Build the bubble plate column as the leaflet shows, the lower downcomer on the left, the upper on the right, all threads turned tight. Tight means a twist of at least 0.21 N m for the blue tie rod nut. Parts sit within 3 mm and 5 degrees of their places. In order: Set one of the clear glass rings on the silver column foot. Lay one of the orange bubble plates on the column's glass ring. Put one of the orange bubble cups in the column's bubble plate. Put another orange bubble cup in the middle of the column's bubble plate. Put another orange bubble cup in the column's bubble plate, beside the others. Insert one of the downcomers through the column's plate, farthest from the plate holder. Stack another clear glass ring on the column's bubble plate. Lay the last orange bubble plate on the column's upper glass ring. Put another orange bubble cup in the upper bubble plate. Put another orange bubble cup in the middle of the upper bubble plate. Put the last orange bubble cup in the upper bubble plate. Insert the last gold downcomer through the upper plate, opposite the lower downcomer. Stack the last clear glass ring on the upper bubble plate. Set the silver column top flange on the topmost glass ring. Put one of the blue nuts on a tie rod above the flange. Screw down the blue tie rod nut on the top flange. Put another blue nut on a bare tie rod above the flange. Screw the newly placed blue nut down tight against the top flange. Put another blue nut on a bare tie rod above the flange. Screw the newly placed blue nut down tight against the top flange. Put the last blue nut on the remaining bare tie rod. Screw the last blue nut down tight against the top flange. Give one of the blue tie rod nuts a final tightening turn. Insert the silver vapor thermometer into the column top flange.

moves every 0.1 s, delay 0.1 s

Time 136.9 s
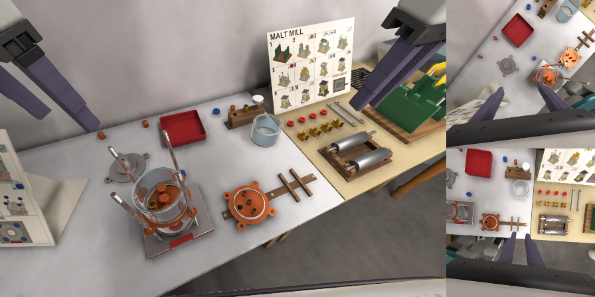C551 R564553324496599513595500532024e623504268 L441553314503599510593501462090e381495259 E496551

L557501496497525501500e533483531
L557501495497528501500e536486532
L556501495497528502500e540490532
L556501496497527502500e544492531
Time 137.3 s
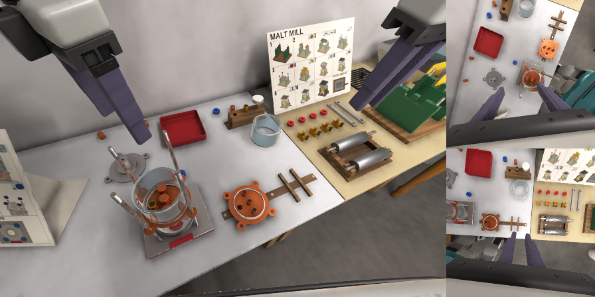C551 R564553324496599513595500532024e623504268 L466554311503600504570501429090e398488273 E496551

L556501496497525502500e546494529
L555503496498522501500e547496525
L553509496499517501500e546500521
L544520497500510500500e539505518
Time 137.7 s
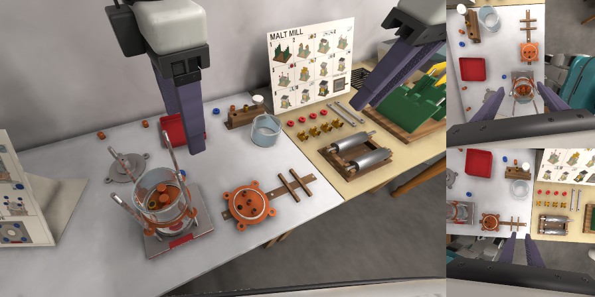C551 R564553324496599513595500532024e623503268 L490556309499600500543500410090e419486285 E496551

L535532498e530509516
L528544499e525513516
L526552499500500499500e525517516
L525555499
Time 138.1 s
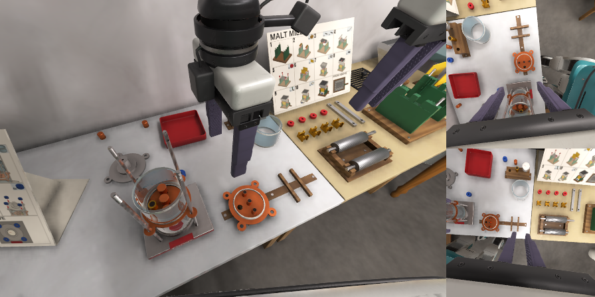C551 R564553324496599513595500532024e623504268 L504574308499600499539500408090e433492292 E496551

L525555499
L524555499e530524513
L523555499
L518554500
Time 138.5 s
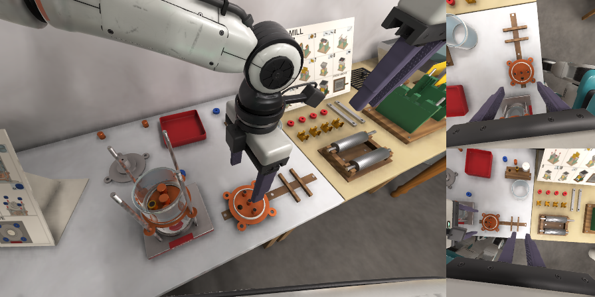C551 R564553324496599513595500532024e623503268 L515599308499600499539499408090e446503298 E496551

L511550501
L505539501e512519505
L501526500e508510502
L500512500
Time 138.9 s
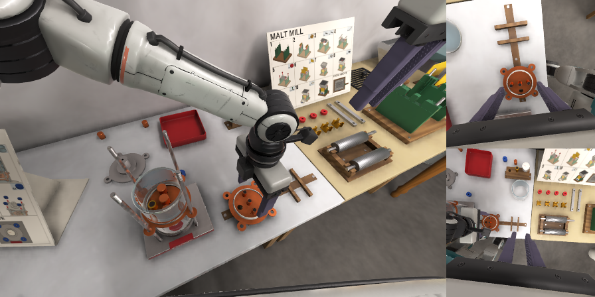C551 R564553324496599513595500532024e623504268 L518616307500600499539499408090e453513301 E496551

hold
hold
L499508502
L499516502
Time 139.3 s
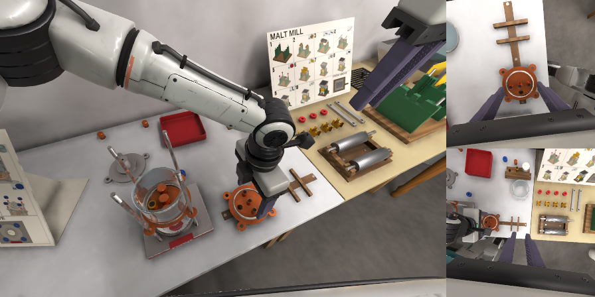C551 R564553324496599513595500532024e623504268 L518618308500600500539500408090e453514301 E496551

L499518501
L499515501
L500508500
hold
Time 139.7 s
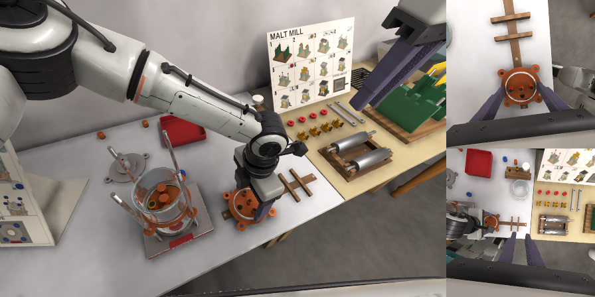C551 R564553324496599513595500532024e623504268 L518624308500600499539499408090e454518302 E496551

hold
L500500500501500500470
hold
hold
hold
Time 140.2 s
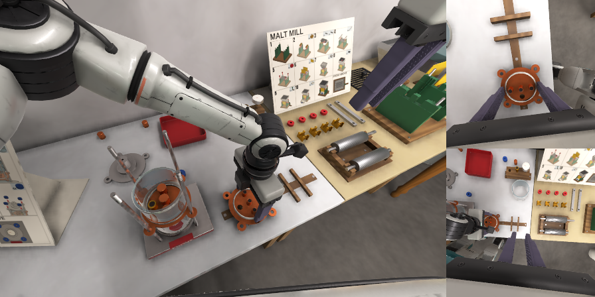C551 R564553324496599513595500532024e623504268 L518624308500600500540500408090e454517302 E496551

hold
hold
hold
hold
L499487500
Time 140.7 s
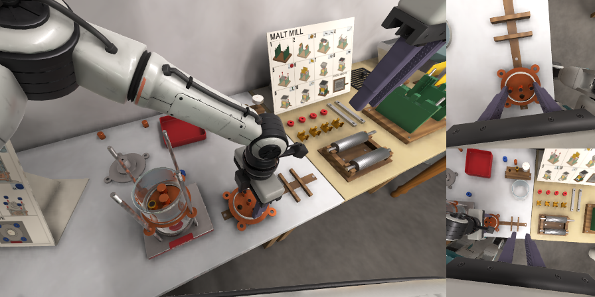C551 R564553324496599513595500532024e623504268 L518624308500600500539500408069e454517302 E496551

L499472500
L500455500e491474494
L499443500e489470492
L498437500e487468490
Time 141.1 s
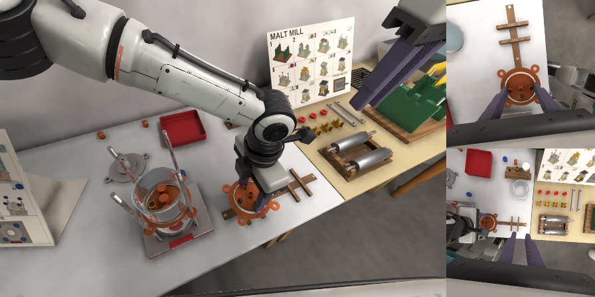C551 R564553324495599513595500532024e623504268 L517607308500600501539500408069e450507299 E496551

L497437500e487470489
L497437499e488472488
L497437499e490474487
L497436500e492476486
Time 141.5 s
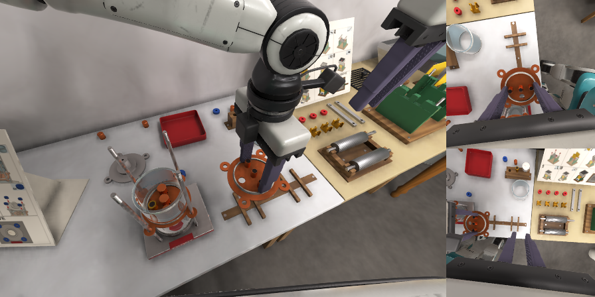C551 R564553324496599513595500532024e623504268 L516579308500600500540500408069e444495294 E496551

L497437499500501500500e494478486
L494441499500506500500e494482487
L490449499500513500500e492486490
L483464498500524500500e485494495
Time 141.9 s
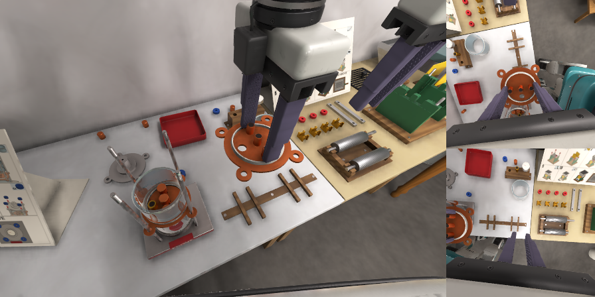C551 R564553324495599513595500532024e623504268 L513553307500600500530500405069e440487289 E496551

L478478496500533500500e479501500
L476489496500537500500e476506503
L476494496500538500500e477508504
L477496496500538501500e479510504
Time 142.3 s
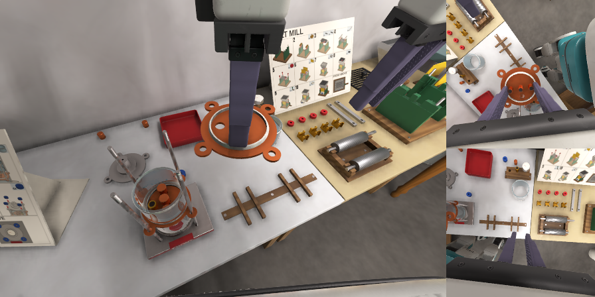C551 R564553324495599513595500532024e623504268 L503547306500600500476500403069e430489289 E496551

L479497496500538501500e480511504
L480497496500538500500e481511503
L480497497500538500500e482511502
L480497497500538500500e483512502
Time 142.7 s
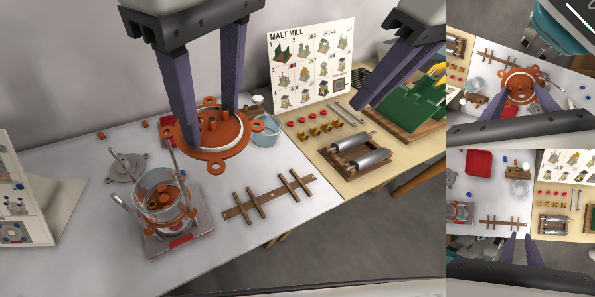C551 R564553324495599513595500532024e623504268 L494546304500600501426500433069e421494291 E496551

L481497496499538500500e484512502
L481498496500538501500e484508499
L481497497500539501500e483502495
L481497496500539500500e482500492
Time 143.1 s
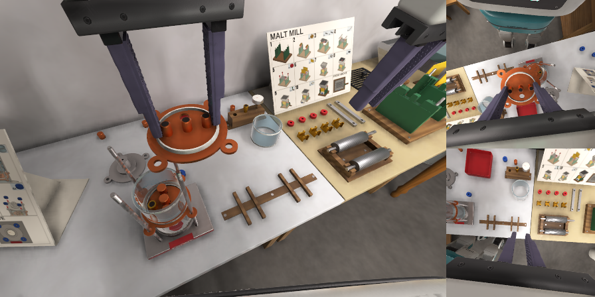C551 R564553324495599513595500532024e623504268 L485546303500600500401500486069e414497290 E496551

L480497496500538500500e481499491
L479497497500538500500e481497488
L479498496500538500500e481501490
L478500496500538500500e482509494
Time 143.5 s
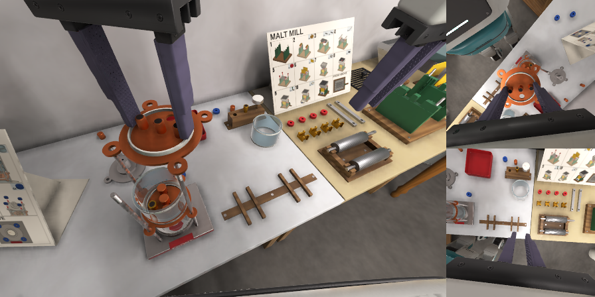C551 R564553324495599513595500532024e623504268 L476545301500600500410500543069e405498286 E496551

L478504496500538501500e482515498
L482512497500536501500e484518500
L487518498500533500500e487521502
L493518498499525500500e491517502
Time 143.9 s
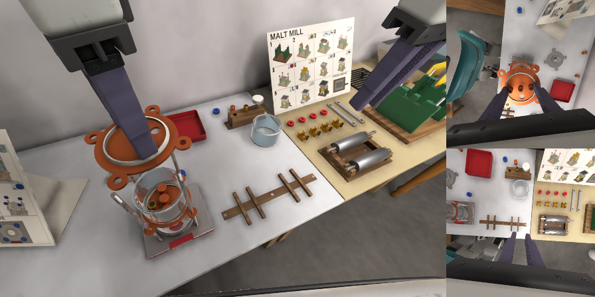C551 R564553324495599513595500532024e623504268 L468550300500600501446500584069e398506286 E496551

L497515499499517501500
L499508500500509501500
hold
hold
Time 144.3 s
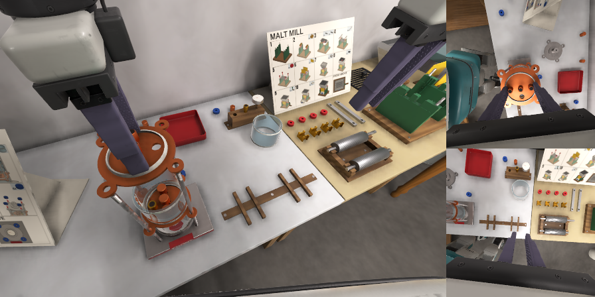C551 R564553324495599513595500532024e623504268 L467555299499600500460500592069e397509287 E496551

L500504500
L500509500500499499500
L500511500
L500509500
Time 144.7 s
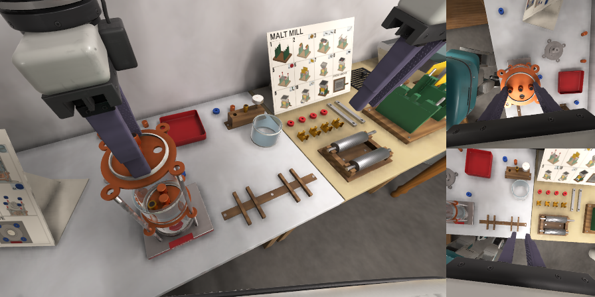C551 R564553324496599513595500532024e623504268 L467558300500600500459500591069e396511287 E496551

L500505500
hold
hold
hold
L500510500
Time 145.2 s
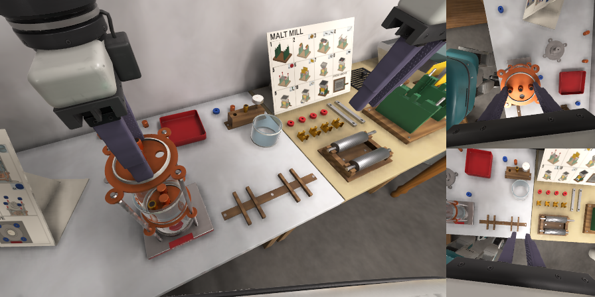C551 R564553324496599513595500532024e623504268 L467560300500600500459500591069e395512287 E496551

L500523500
L500531500e497514502
L501534500e496514501
L501533500e498515502
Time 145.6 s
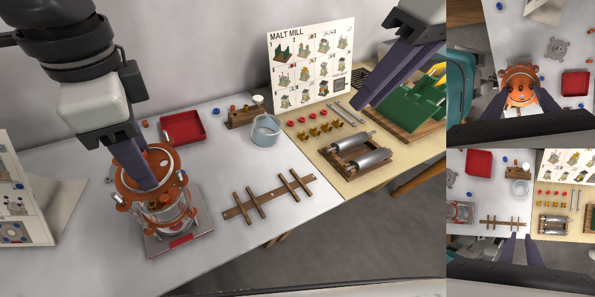C551 R564553324496599513595500532024e623504268 L467571300500600500459500591069e394518288 E496551

L501529501e498514502
L501520500
L500511500
L500504500
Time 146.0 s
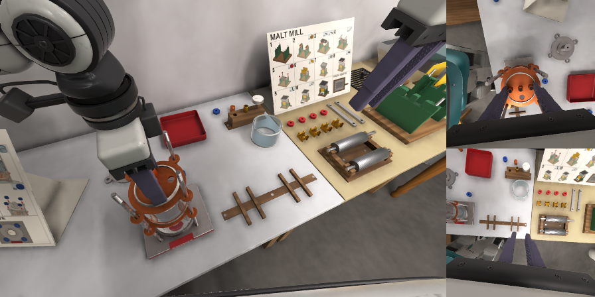C551 R564553324496599513595500532024e623504268 L467583299500600500460500591069e393523288 E496551

L500501500
hold
hold
L500501500500500500514
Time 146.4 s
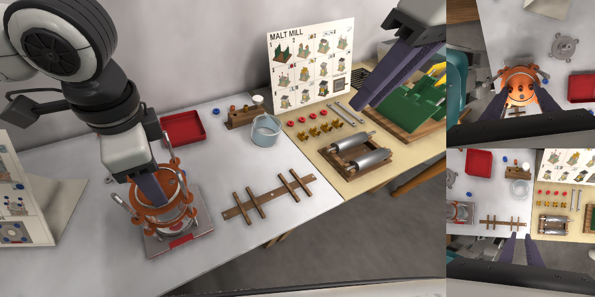C551 R564553324496599513595500532024e623504268 L467583300500600500459500591069e393523288 E496551

hold
hold
hold
hold
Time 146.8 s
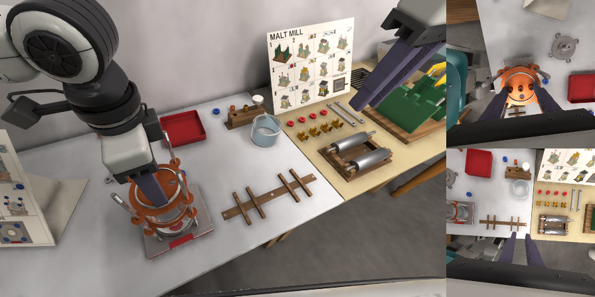C551 R564553324496599513595500532024e623504268 L467584300500600500460500591081e393523288 E496551

hold
hold
hold
L500487500
L500473500
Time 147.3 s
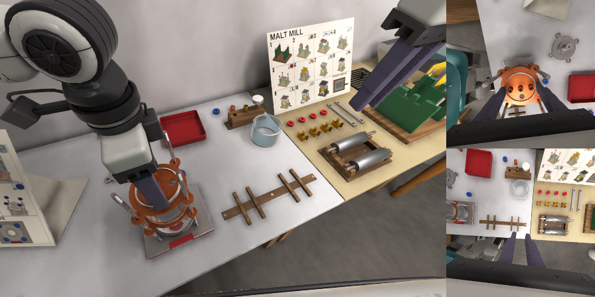C551 R564553324496599513595500532024e623504268 L467581300500600500459500591083e393522288 E496551

L500458500
L500448500500499500460e506472496
L500444500500496501460e508469496
L499446501500492501460e510471496
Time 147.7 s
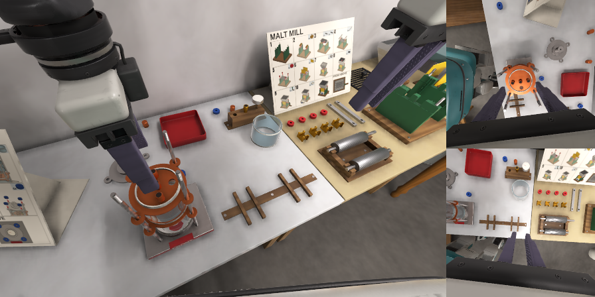C551 R564553324496599513595500532024e623504268 L467560300500600500457500590083e395511287 E496551

L496459507499487501500e508478496
L492473515498482501460
L486486526498475502500e502487495
L482495535498470503500e500486493
